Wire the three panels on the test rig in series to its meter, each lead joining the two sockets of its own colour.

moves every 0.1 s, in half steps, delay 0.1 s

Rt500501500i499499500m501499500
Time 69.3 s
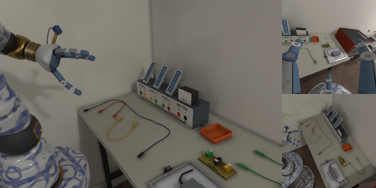C523 R451543411593537500493516402142t500418647i571541647m429541647e415488340

Ri496498501m504498501
Rt500519506i484491505m516491505
Rt500523507i484491505m516491505
Rt500523506i484491504m516491504
Rt500527502i484491502m516491502
Rt500530498i484491501m516491501
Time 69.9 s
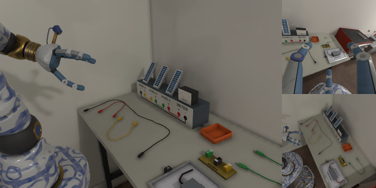C523 R451543411593537500493516402105t500442654i553531652m447531652e415488340

Rt500530496i484491500m516491500
Rt500529492i484491499m516491499
Rt500528489i484491498m516491498
Rt500526487i485491497m515491497
Rt500524484i488493497m512493497
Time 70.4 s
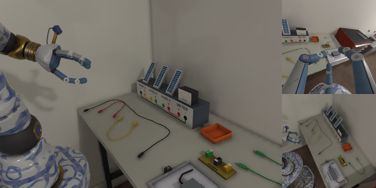C523 R451543411593537500493516402038t500488644i530517651m470518651e415488340

Rt500522482i491495497m509495497
Rt500519482i494497497m506497497
Rt500515484 B503498496
Rt500513482 B512491487
Rt500510484 B523483475
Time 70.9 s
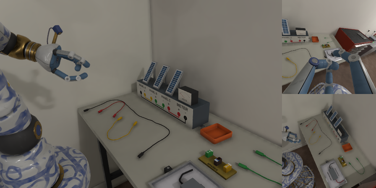C523 R452543410593537499492516402026t500519619i518511647m482511647e415488340

Rt500507490 B532476464
Rt500503493 B537471457
Rt500501495 B539469455
B538471457
Rt500500497 B532475463
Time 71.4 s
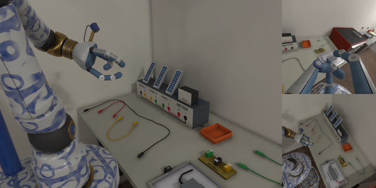C523 R484543405592537485478516404031t500528603i518511647m482511647e435488341

Rt500500499 B523482473
B512491486
Rt500500501
hold
hold
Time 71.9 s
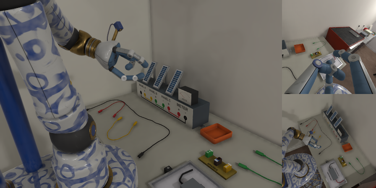C523 R498543400590537479472516406031t500528602i518511647m482511647e447488339

hold
hold
hold
hold
hold
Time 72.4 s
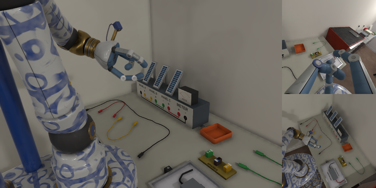C523 R498543400590537479472516406031t500528602i518511647m482511647e447488340

hold
R500498504
R499496511502504501500
R499494522502506501500
R500494534504510500500e490490547
R502496547506512501500e489490562
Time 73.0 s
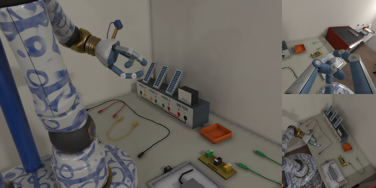C523 R497542404590538477468517407031t500528602i518511647m482511647e447487343

R505500557507514504500e500492575
R511506568507518508500e513494589
R518514576509522512500e526498598
R529526580513524514500
R542538582517526519500e563514601
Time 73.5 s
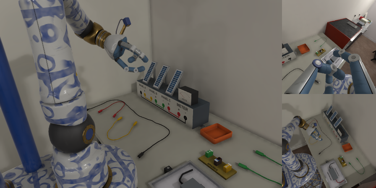C523 R500544421581546464451521415031t500528602i518511647m482511647e449485365

R554548580519532524500e584524596
R568556571522536530500e603536583
R583562561527542533500e620548563
R599566545533548536500e635558542
R613566527535554540500e643570517
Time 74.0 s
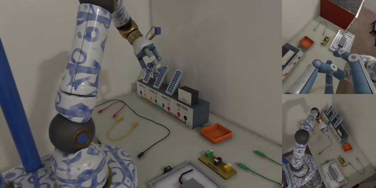C523 R517559440551572453420519443031t500528602i518511647m482511647e473493390

R621564507537560541500e644580490
R631560485541566541500e640586465
R637554461542570539500e628592440
R639550437543570537500e614594421
R634548418543570535500e595594410
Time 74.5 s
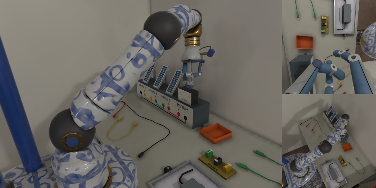C523 R549576438494596471400494502031t500528602i518511647m482511647e511516386

R624544402539570533500e575592404
R611542392536566531500e558590406
R595540388533560527500e540582410
R577538392529554523500e523568417
R558534402524546518500e515554426
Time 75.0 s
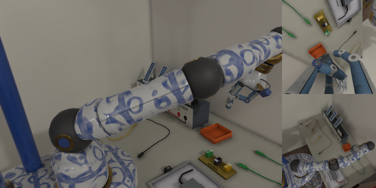C523 R578588412463591519424458550031t500528602i518511647m482511647e530540362

R541526420517536514500e508546443
R527520442513524509500
R516512466508514507500
R505504487
hold
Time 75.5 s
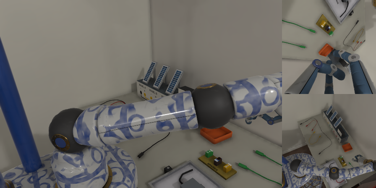C523 R586593396461582541444443560031t500528602i518511647m482511647e533551349

R500500500
hold
hold
R500506500
R500516500
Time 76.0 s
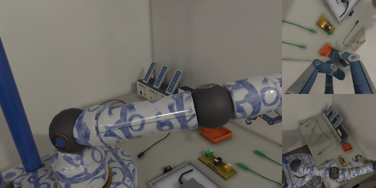C523 R586593396461583541443444560031t500528602i518511647m482511647e533551349

R500546500
R500578500
R500604500
R499618502500502500500
R500614500
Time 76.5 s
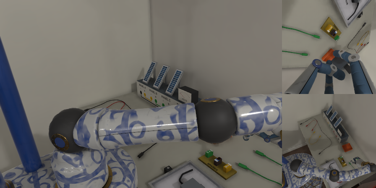C523 R586613396461583541443444560031t500528602i518511647m482511647e533558346

R500598500e502552496
R500566500499500497500e502538496
R500534500
R500512500
hold
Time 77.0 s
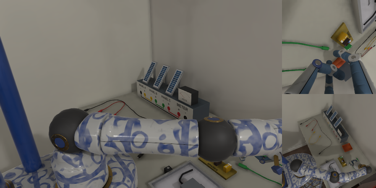C523 R586632396461583541443444560031t500528602i518511647m482511647e534570345

hold
hold
R503508499
R503520499500498500500
R503532499
R503536499500498500500
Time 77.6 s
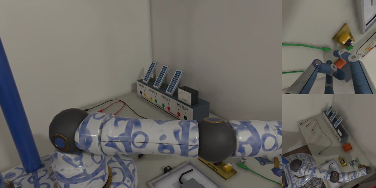C523 R587634396461583541443444560031t500528602i518511647m482511647e534571346

R503534499
R500528500
R500518500
R500510500
hold
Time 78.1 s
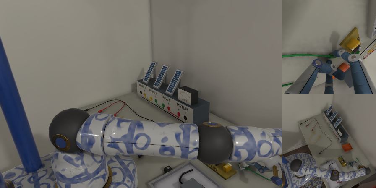C523 R587642396461583540442444559031t500528602i518511647m482511647e535576349

hold
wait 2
Ri493496500m507496500
Ri486492493m514492493
Ri486492493m514492493
Ri487491492m513491492
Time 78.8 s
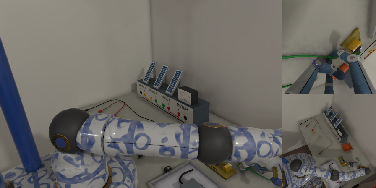C523 R587642396461583540442444559024t500528602i513509646m487508646e535576349

Ri487493492m514493492
Ri486494491m514495491
Ri486496492m514497492
Rt500500498
Rt500500497m513498493
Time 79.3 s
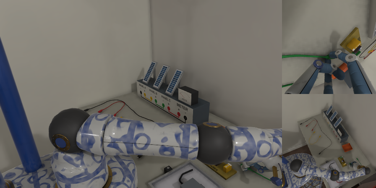C523 R587642396461583540442444559018t500528602i511503643m489503643e535576349

hold
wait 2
R500496500
R500484500
R498454504
R496424507
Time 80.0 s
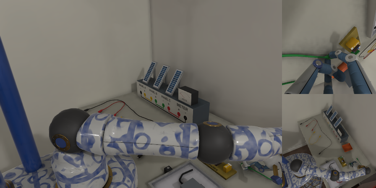C523 R587640396461583540442444559018t500528599i511503643m489502643e535575349

R493398512
R491384520
R488378526e496442500
R485376531502498501500e495446509
R484376534e494442519
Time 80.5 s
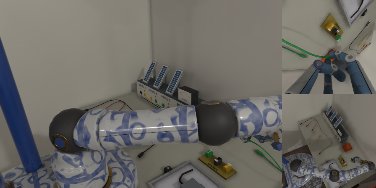C523 R585611401462583540442445560018t500528599i511503643m489502643e534560346

R481376540e494440528
R480378541e493444537
R479378543e494448549
R477378547e491452563
R475380550e487456575
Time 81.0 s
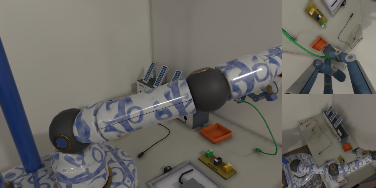C523 R580577412462583540442444560018t500528599i511503643m489502643e531544354

R464386562499506502500
R453396577499514502500
R437420591499524502500
R423446599501530503500
R412470598501534503500e469448444
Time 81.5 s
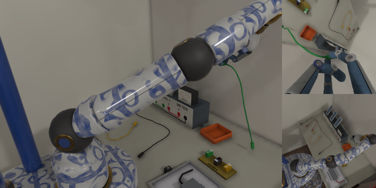C523 R567551433467584544451445567018t500528599i511502643m489502643e526530364

R409488596502536501500e468452451
R409496587502536501500e461450463
R409498578502536501500e456446476
R409498571502536501500e450444487
R413498564502536501500
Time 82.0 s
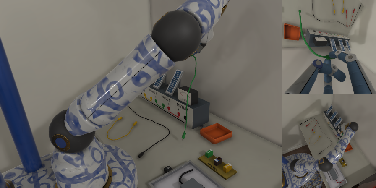C523 R543549457484583553475445580018t500528599i511503643m489502643e515515354

R417500557502536501500
R418500553501536503500
R425500550499536502500
R430504549500534500500
R436518547500534500500
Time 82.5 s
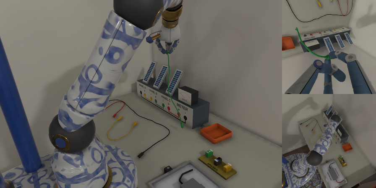C523 R522549472502583555503445583018t500528599i511502643m489502643e498499358

R441534545500534500500
R447558546500536500500e446478553
R454582548499536502500
R462596550499536502500
R465600552498536499500
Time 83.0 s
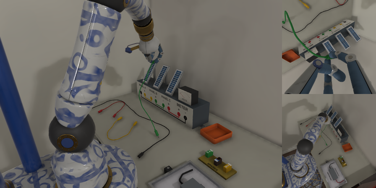C523 R508563484519583552530444578018t500528599i511503643m489502643e482492372

R468602555498536499500e492524594
R473604558498534499500e500536600
R475606562499536497500e497548610
R475606566499536497500
R476604569498536499500
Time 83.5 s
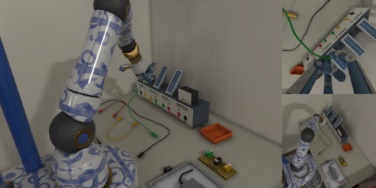C523 R501590499535583543553444564018t500528599i511503643m489502643e480499398

R475606571498536499500
R477606567499532497500
R483604561501528498500
R498592545501520498500
R512576532499512497500e499572547
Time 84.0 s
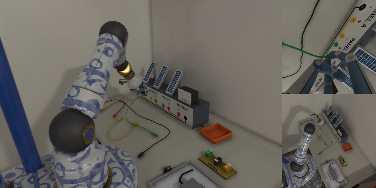C523 R496616517546583531570445546018t500528599i511502643m489502643e475521426

R522550519
R524528511
R515512506
R506504501
hold
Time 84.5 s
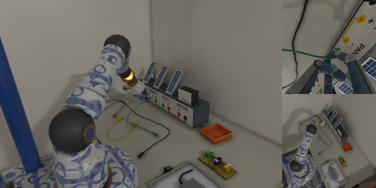C523 R500626521548583529570444544018t500528599i511502643m489502643e475533433

R501498498502500501500
hold
hold
R501506503501500498500t500500502
R502514508502500496500t500500503
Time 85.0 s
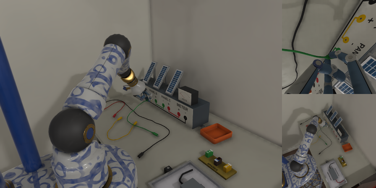C523 R500626521548583530570444543018t500528599i511502643m489502643e476533433

R505522512504500493500t500500502
R506524515505500491500t500500499
R508522514504502493500t500500497
R511514513
R511508508502500496500
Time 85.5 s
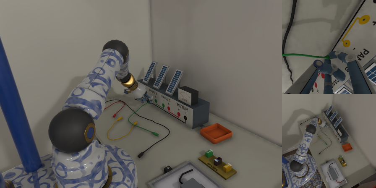C523 R502631525552579532568439541018t500528600i511502643m489502643e473538436

R511502508
R510500508
R511500506
R509500505
R511498506
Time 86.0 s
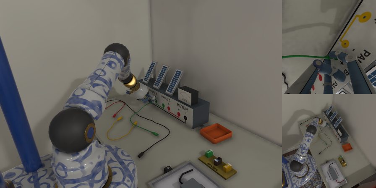C523 R505632527553578532567438541018t500528599i511502643m489502643e474541437

R514498508
R517498507502500501500
R513500505
hold
hold
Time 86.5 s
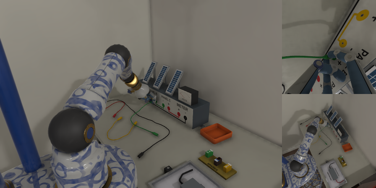C523 R506631528553578533567438541018t500528599i511498641m488498641e475542437

R510502503
R514502503
R514502503
R511502504
hold
